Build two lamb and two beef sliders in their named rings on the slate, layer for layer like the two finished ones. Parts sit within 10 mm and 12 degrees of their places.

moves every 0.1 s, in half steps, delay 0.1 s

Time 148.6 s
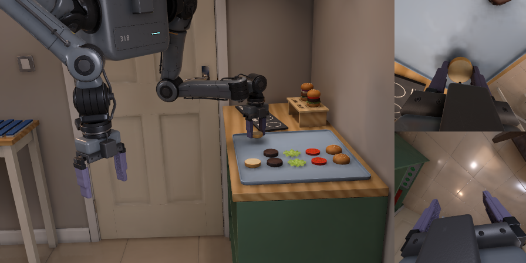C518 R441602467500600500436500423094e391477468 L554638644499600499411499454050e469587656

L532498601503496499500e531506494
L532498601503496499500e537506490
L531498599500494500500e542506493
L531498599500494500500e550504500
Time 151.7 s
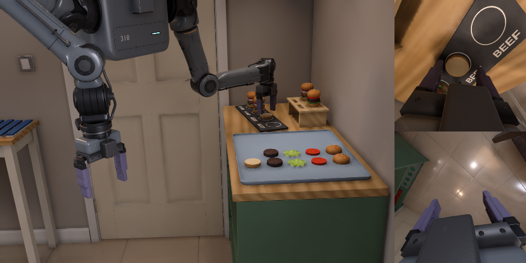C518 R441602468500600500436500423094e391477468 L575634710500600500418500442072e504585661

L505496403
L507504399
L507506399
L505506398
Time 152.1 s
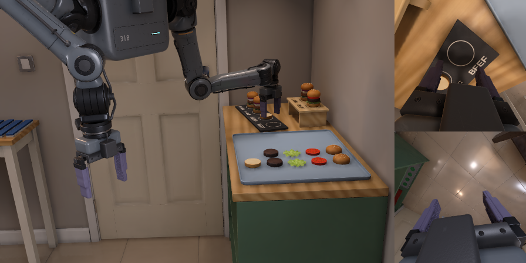C518 R441602467500600500436500423094e391477468 L577633689500600500418500442072e497587659

L505508398
L505508398498498499500
L507506399
L507506399
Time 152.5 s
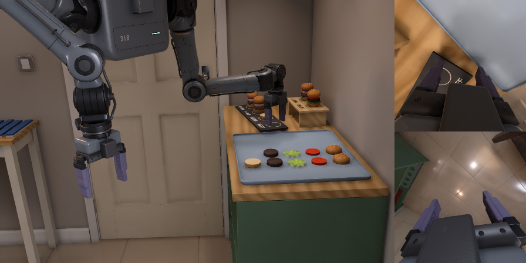C518 R441602467500600500436500423094e391477468 L578634666500600500419500441072e493588656

L507506399e510500494
L507508399
L507508399
L505506398
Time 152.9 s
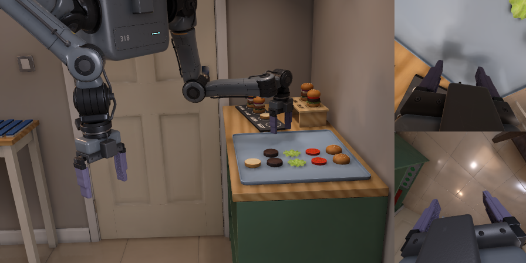C518 R441602468500600500436500423094e391477468 L580636643500600500419500441072e495588654

L507506399
L506506401
L506506401
L504506404
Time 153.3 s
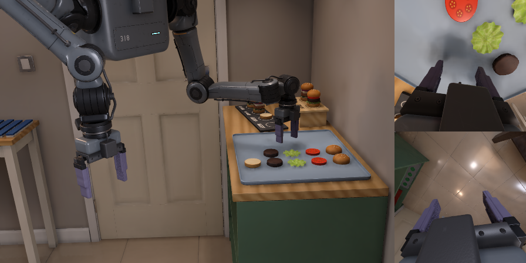C518 R441602468500600500436500423094e391477468 L581638621500600500419500441072e500588649

L504506420
L503504445
L501502469
L502500488
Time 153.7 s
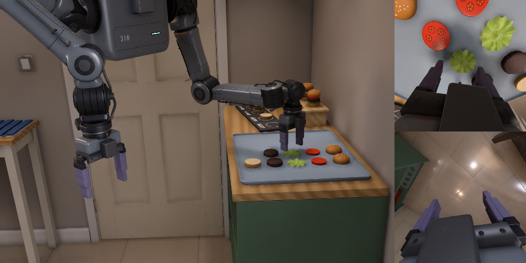C518 R441602467500600500436500423094e391477468 L582639605500600500419500441072e505587641

L501500498
hold
hold
L497516501500500500497
L495530502500500500496
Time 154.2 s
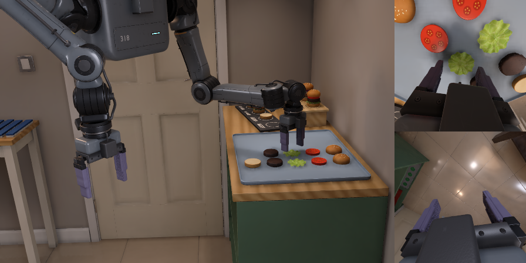C518 R441602467500600500436500423094e391477468 L582639604500600500419500441072e505587640

L495528502
L499518502
L502508501501500498497
hold
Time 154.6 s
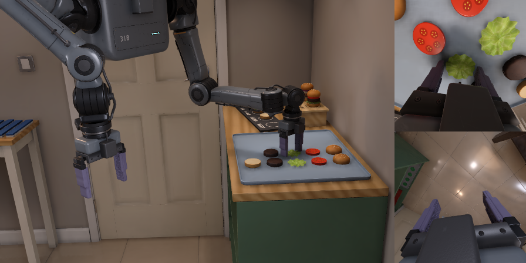C518 R441602467500600500436500423094e391477468 L581644605500600500419500441068e502587637

L500500500500500500497
hold
L500500500500500500497
hold
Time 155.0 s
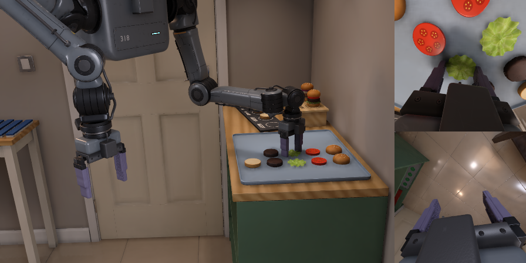C518 R441602467500600500436500423094e391477468 L581644605500600500419500441062e502587637

L500500500500500500497
hold
hold
hold
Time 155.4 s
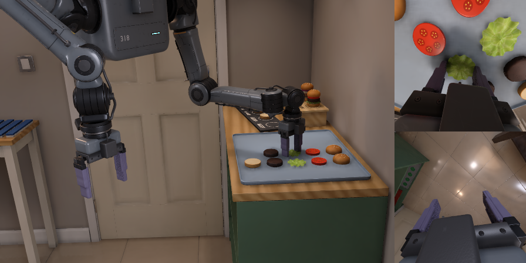C518 R441602467500600500436500423094e391477468 L581644605500600500419500441057e502587637

L500500500500500500497
L500498500500500500496
L500490500500500500508
L500480500
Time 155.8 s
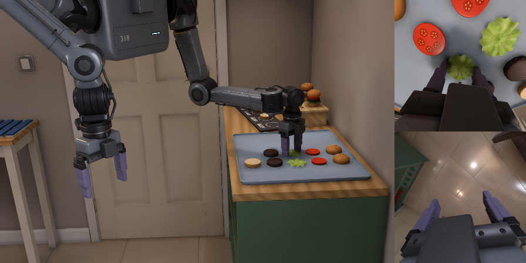C518 R441602467500600500436500423094e391477468 L581644604500600500419500441055e502587637

L500474500500500500508
L500476500
L500486500
hold
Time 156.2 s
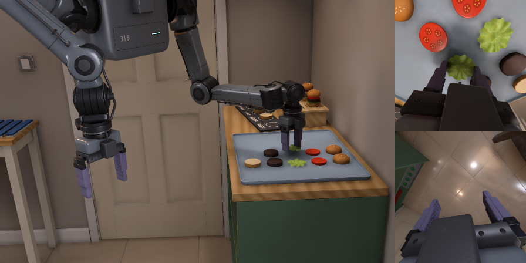C518 R441602468500600500436500423094e391477468 L582639605501600500419501441055e504587641

hold
hold
L500498500
hold
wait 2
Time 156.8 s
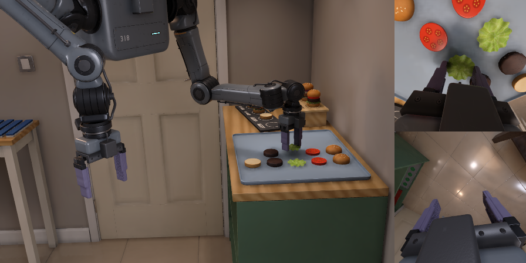C518 R441602467500600500436500423094e391477468 L581639605500600500419500441054e504587641

L500500521
L498498546
L495496577500498500500e486502534
L494496599500496500500e481502540
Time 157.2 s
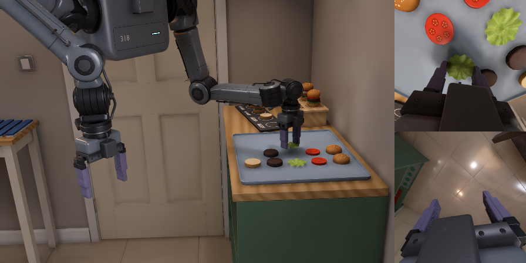C518 R441602467500600500436500423094e391477468 L581638612500600500419500441054e502587643

L496496609502494501500e476502537
L495496611502494501500e474502531
L496494609500494500500
L494496608500494500500
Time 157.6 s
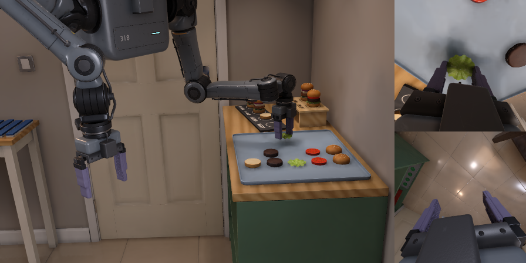C518 R441602467500600500436500423094e391477468 L580637639500600499422500437054e496588652

L493496610502496501500
L495496611502496501500
L495494611502494501500
L496494609502494501500
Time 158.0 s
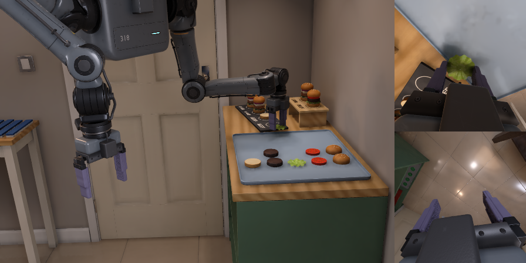C518 R441602467500600500436500423094e391477468 L578636663500600500425499434054e493588655

L495496611501494498500
L496496609501494498500
L494496608502494501500
L496494609502496501500
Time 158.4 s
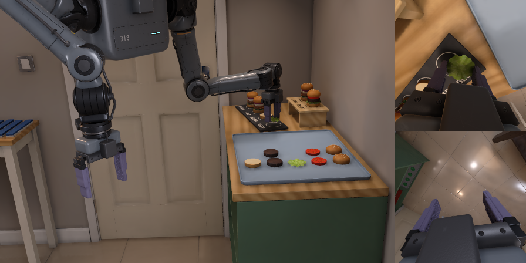C518 R441602467500600500436500423094e391477468 L577635685500600500427500431054e495587656

L495494606500496500500
L494500599500494500500
L496506582502494501500
L498510563503494499500
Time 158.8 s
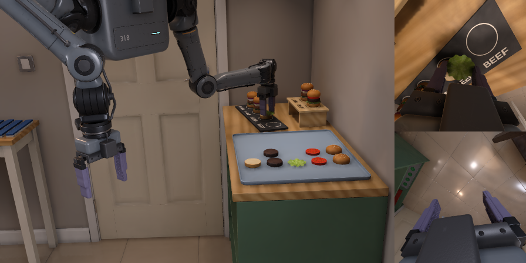C518 R441602468500600500436500423094e391477468 L575635708500600499430499429054e502586660

L499518536
L500520513
L499514502
hold
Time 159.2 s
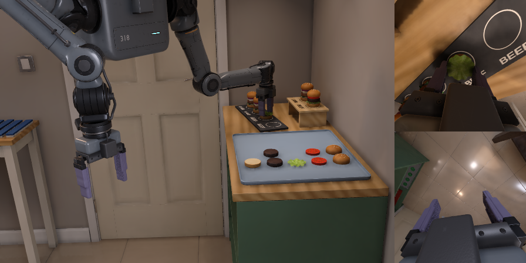C518 R441602467500600500436500423094e391477468 L575638715500600500431500427054e506584661

L500500500
hold
L500500500500500500511
hold
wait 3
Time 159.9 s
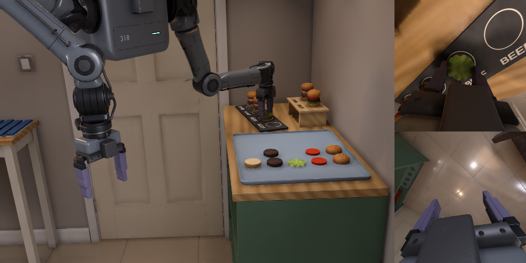C518 R441602467500600500436500423094e391477468 L575639715500600500431500427054e506584661

hold
L500496500
L499482497
L499468490e492498519
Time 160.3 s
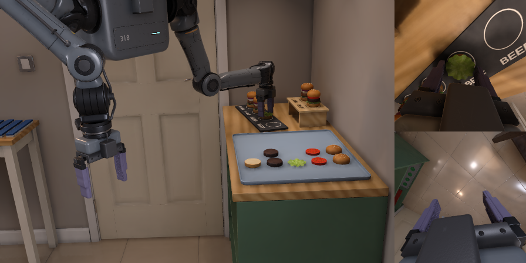C518 R441602467500600500436500423094e391477468 L575638715500600500431500427065e506584661

L496468466499504502500e479502514
L493474437499508502500e462508500
L487490411500508500500e452512488
L487500398500506500500
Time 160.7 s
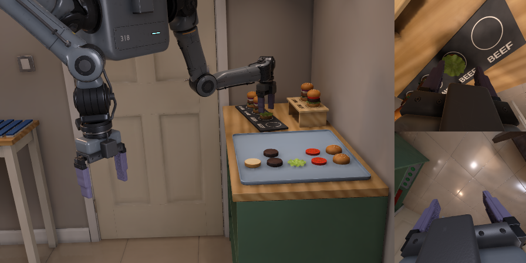C518 R441602468500600500436500423094e391477468 L574632707499600500429500429065e500585663

L488506391500508500500
L487508393498508499500
L486510392497508501500
L487508393499508502500
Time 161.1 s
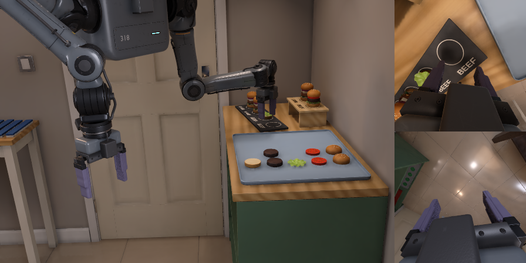C518 R441602467500600500436500423094e391477468 L571632683500600501425500433065e490587659

L487508393500506500500
L488508391498506499500
L488508391498508499500e491502500
L487508393497508501500
